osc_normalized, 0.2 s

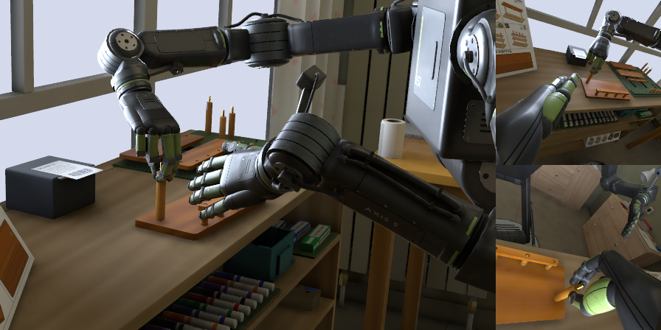R 515 -58 100, -4 4 -100, -62 78 6, 8, tips 15 36 124, 24 59 125, 6 59 125, -10 41 63, -21 40 57. L 337 203 157, -34 -75 -57, -93 37 7, 30, tips 56 -104 75, 26 -144 96, 5 -154 102, -17 -144 97, -39 -121 88. Base. Camera 372 1247 469, 0 -97 -26, -100 -1 6

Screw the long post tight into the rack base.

[-0.005, -0.011, -0.002, -0.014, -0.009, -0.596, 1.00, 0.000, 0.000, 0.000, 0.000, 0.000, 0.000, 0.000, 0.000, 0.000, 0.000, 0.000, -0.007, -0.003, 0.000, -0.010, 0.000, 0.000, 0.000, 0.000, 0.000, 0.000, 0.39, 0.000, 0.000, 0.000, 0.000, 0.000, 0.000, 0.000, 0.000, 0.000, 0.000, 0.000, 0.000, 0.000, 0.000, 0.000, 0.000, 0.000, 0.000]
